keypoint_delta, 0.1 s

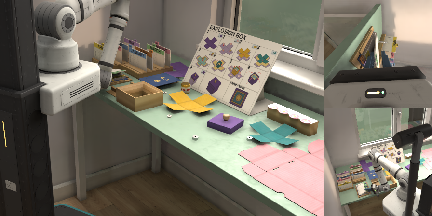R -261 694 1954, -17 25 95, -17 -96 22, 20. Base. Camera 713, 1 40 92, 100 -3 0

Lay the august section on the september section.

R497499498491500498490500497 B500500500
